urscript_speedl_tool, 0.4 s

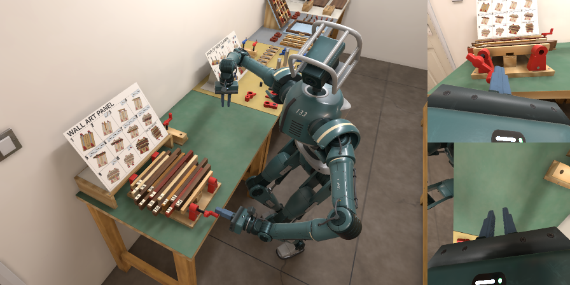R 65 836 1187, 0 100 0, -100 0 -5, 18. L 25 1000 667, -90 -2 44, 42 30 86, 0. Base. Camera 1059, 0 68 73, 100 -1 0

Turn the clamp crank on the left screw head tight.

speedl(in_tool([0.000, 0.000, 0.000, 0.00, 0.00, 0.00]), a=5) # right
rq_move(213) # right
speedl(in_tool([-0.096, -0.151, 0.002, 0.00, 0.00, 0.00]), a=5) # left
rq_move(255) # left
set_base([0.000, 0.000, 0.000])
